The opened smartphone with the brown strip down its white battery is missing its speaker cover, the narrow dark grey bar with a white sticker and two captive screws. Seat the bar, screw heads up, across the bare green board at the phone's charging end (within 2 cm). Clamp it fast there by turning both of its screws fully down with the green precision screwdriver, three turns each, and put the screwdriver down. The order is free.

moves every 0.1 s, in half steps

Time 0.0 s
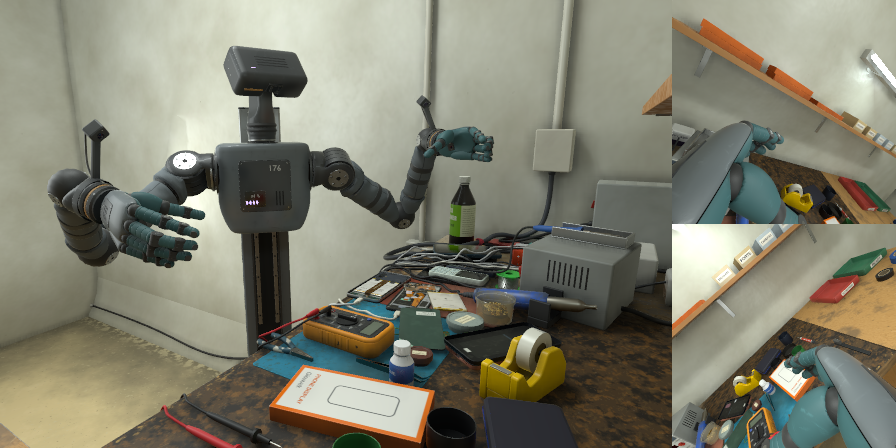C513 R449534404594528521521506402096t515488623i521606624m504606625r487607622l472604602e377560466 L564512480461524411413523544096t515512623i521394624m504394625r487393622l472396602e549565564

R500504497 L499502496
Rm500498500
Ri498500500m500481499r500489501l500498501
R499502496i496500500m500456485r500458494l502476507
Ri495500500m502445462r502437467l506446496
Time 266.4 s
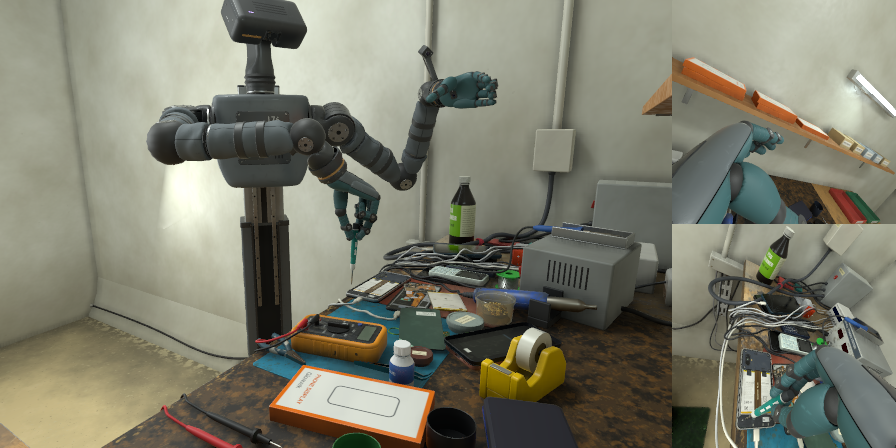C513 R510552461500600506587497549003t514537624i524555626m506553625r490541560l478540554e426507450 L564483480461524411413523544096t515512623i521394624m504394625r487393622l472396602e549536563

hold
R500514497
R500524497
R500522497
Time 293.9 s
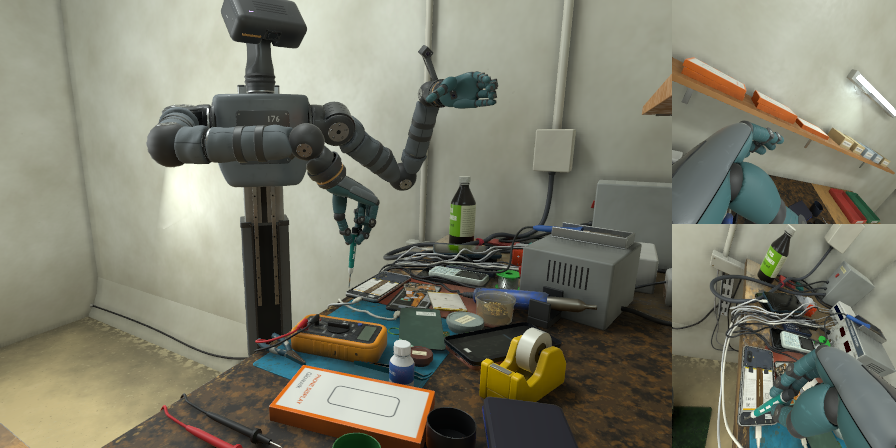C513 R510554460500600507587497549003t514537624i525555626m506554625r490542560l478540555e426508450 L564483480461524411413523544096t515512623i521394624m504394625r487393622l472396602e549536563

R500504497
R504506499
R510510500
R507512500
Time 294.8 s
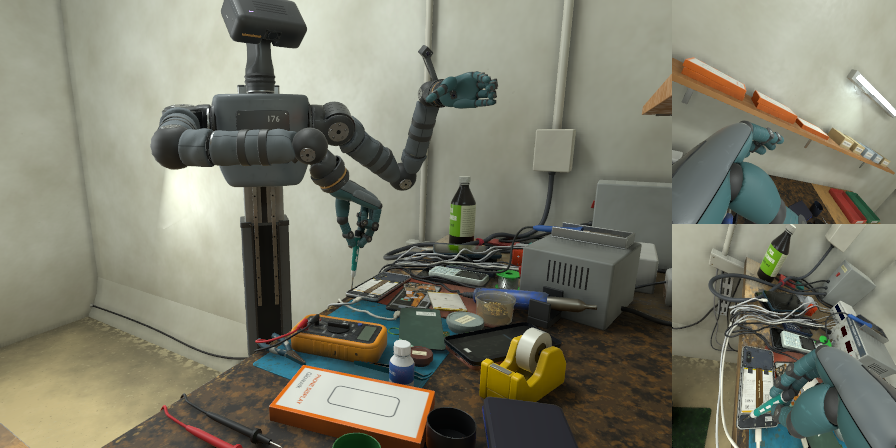C513 R511556461500600507587496549002t514537624i525555626m506554625r490542560l478540555e427509450 L564483480461524411413523544096t515512623i521394624m504394625r487393622l472396602e549536563

R496506491500554500500i498496498r500500499l501500499
R494504489500566500500t501506498
R494504492500566500500e473452491
R496504495500566500500e484458495
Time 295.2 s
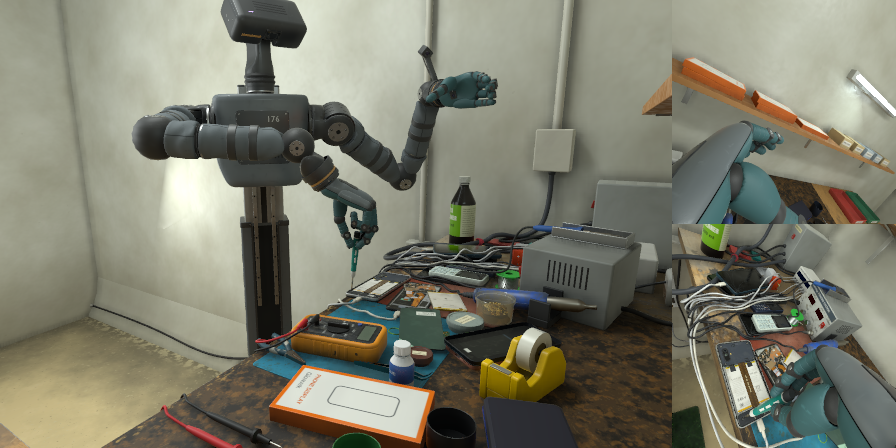C513 R510556459503600506600497507002t515537624i524555626m506553625r490542560l479540554e420503448 L564483480461524411413523544096t515512623i521394624m504394625r487393622l472396602e549536563

R496504495500566500500
R494504495502566499500
R494504495502566499500e514492502
R495502494500568500500
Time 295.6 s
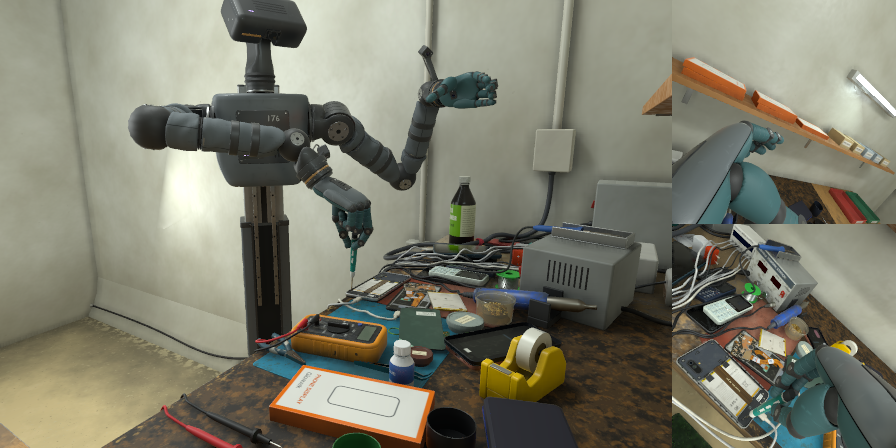C513 R509556459506600504591497459002t515537624i524555626m506553625r490542560l479540554e420500448 L564483480461524411413523544096t515512623i521394624m504394625r487393622l472396602e549536563

R496502495500568500500
R496502498500566500500
R495502496500566500500
R494502499500566500500e553526517
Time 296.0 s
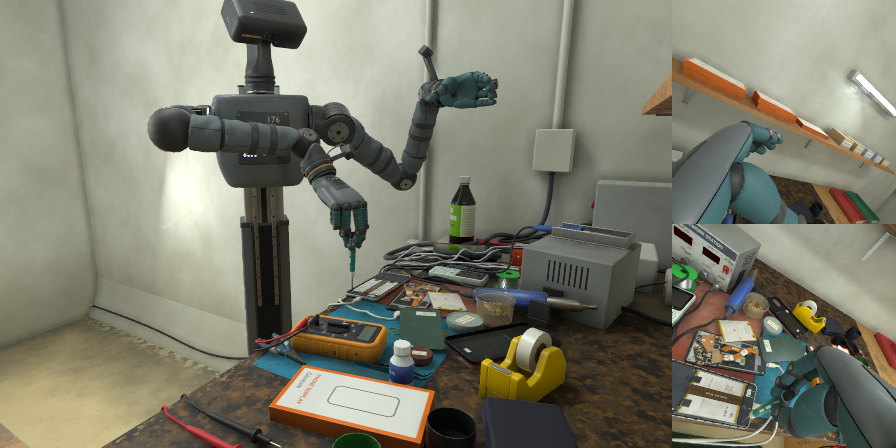C513 R508556458507600500560496420002t515537624i524556626m506553625r490542560l479540554e428502450 L564483480461524411413523544096t515512623i521394624m504394625r487393622l472396602e549536563

R494502499500566500500e558538524
R494504499500566500500
R494504499500562500500
R497502500500538500500t500505499i499496499
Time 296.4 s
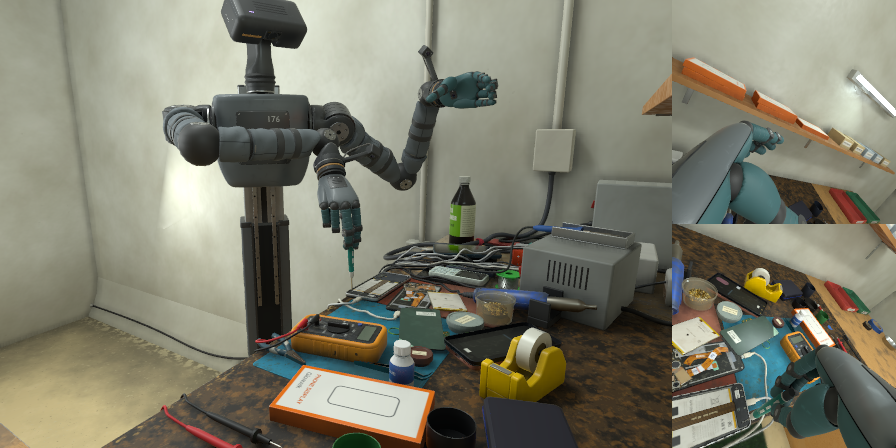C513 R507556459506600497516496401002t515537624i524556626m506553625r490542560l479540554e439509455 L564483480461524411413523544096t515512623i521394624m504394625r487393622l472396602e549536563

Rt500504499
R498504497501502502500l500500501
Rr500500501
hold
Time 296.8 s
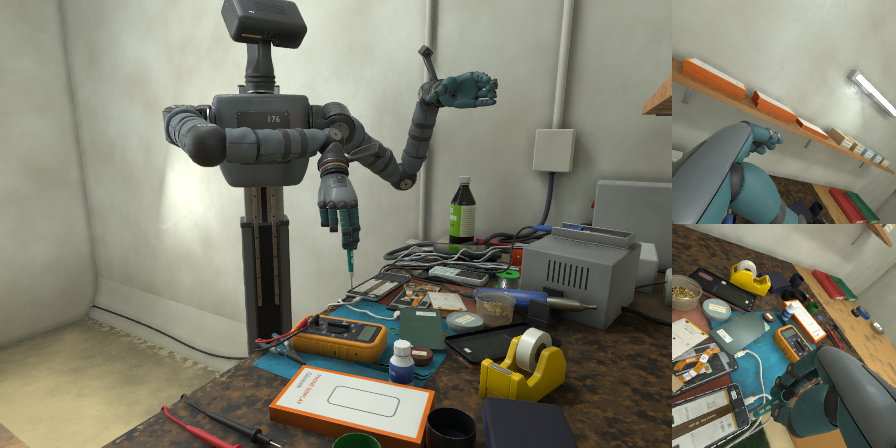C513 R507556459506600497510497401003t515537624i524556626m506553625r490542560l479540555e441509455 L564483480461524411413523544096t515512623i521394624m504394625r487393622l472396602e549536563

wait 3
R499504498
hold
hold
R499496498
R499488498500494500500
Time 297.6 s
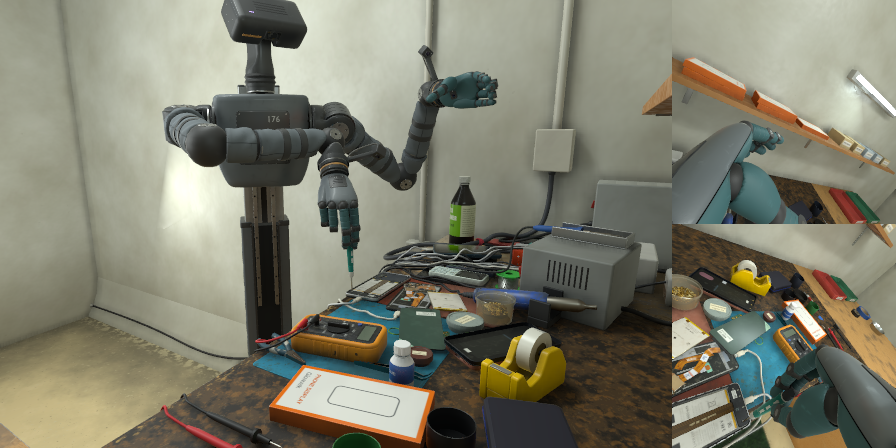C513 R507555459506600497510497401003t515537624i524556626m506553625r490542560l479540555e441509455 L564483480461524411413523544096t515512623i521394624m504394625r487393622l472396602e549536563

R502490496500462500500
R505498494500430500500
R505500494500416497500
R505502496502412499500t499505498e432486477
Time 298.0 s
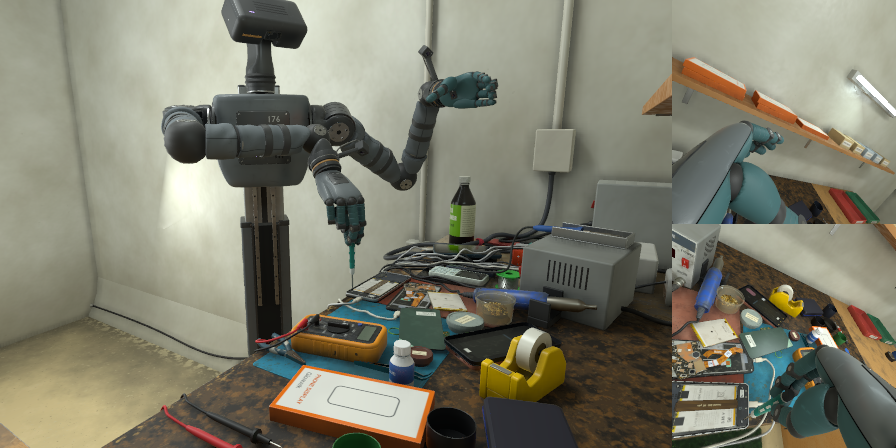C513 R508554459506600500551496414003t515537624i524556626m506553625r490542560l479540555e430507451 L564483480461524411413523544096t515512623i521394624m504394625r487393622l472396602e549536563

R506502498500412500500t499506498r500500499
R507502500500412500500l500500499
R507502500502416499500
R504502499502422499500e481474495
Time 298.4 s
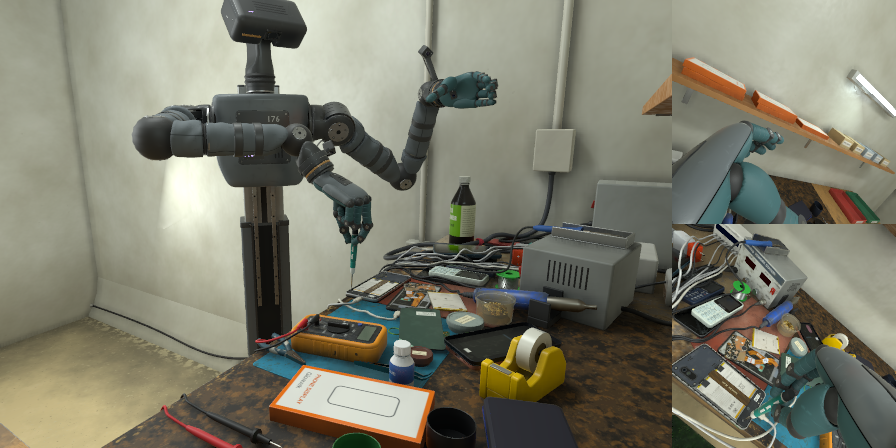C513 R510554460505600504593497463003t514537624i524555626m506553625r490542560l478540554e419505448 L564483480461524411413523544096t515512623i521394624m504394625r487393622l472396602e549536563

R503502498500426500500 Le495504504
R505500496500428500500
R506502501502428499500
R502506503502426499500
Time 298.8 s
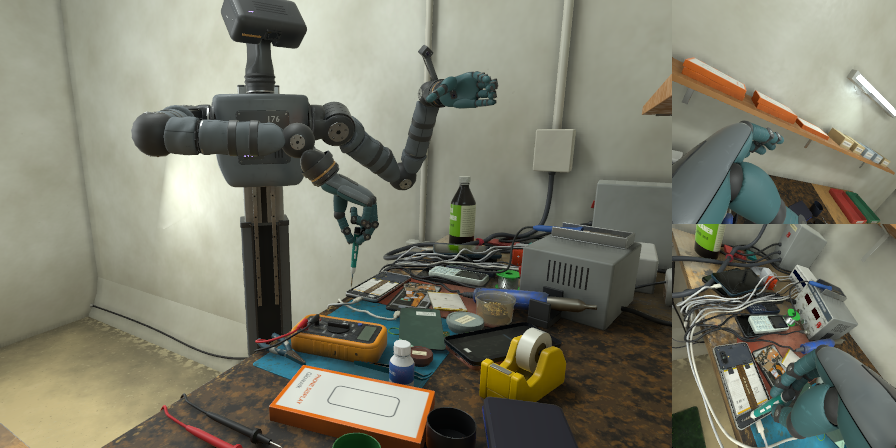C513 R511554460502600506599497516003t514537624i524555626m506553625r490542560l478540554e421505448 L564483480461524411413523544096t515512623i521394624m504394625r487393622l472396602e549536564

R502504503500426497500
R501502502500450497500
R500502500
Rt500505499
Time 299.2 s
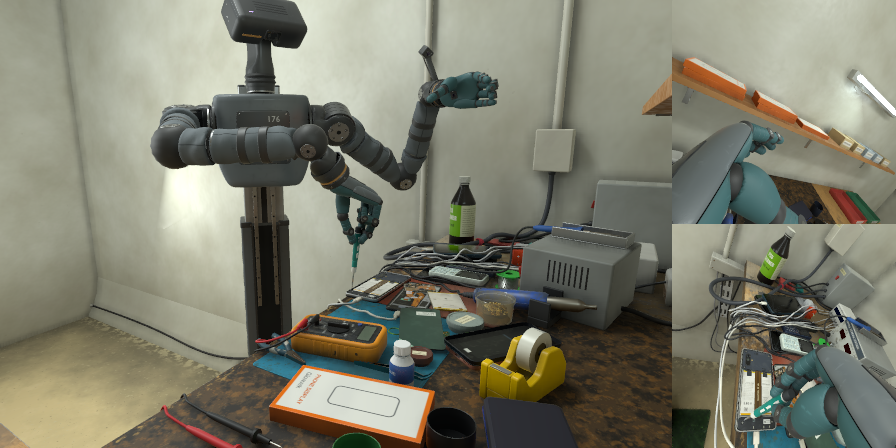C513 R511554461501600507587496550003t514537624i524555626m506553625r490542560l478540554e427509450 L564483480461524411413523544096t515512623i521394624m504394625r487393622l472396602e549536564

Ri499497499
hold
Rl501500501
R499504496r500500501
R500504493
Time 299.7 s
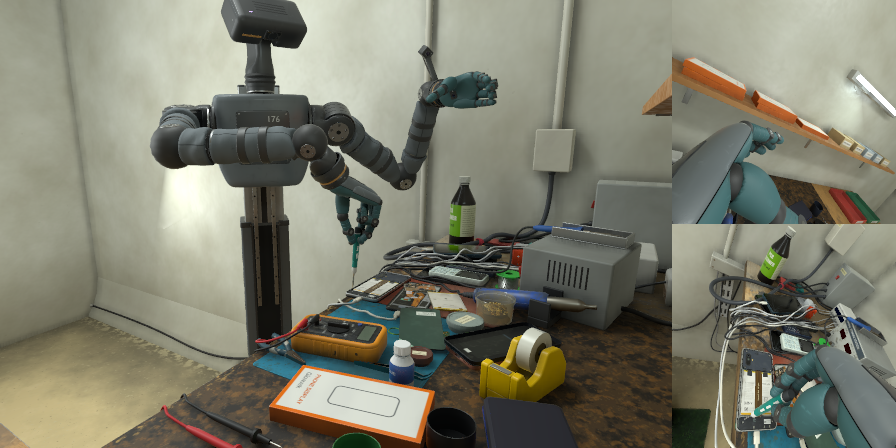C513 R511554461501600507587496550003t514537624i524556626m506553625r490542560l479540554e427509450 L564483480461524411413523544096t515512623i521394624m504394625r487393622l472396602e549536564

hold
hold
hold
R496504495
R495506494
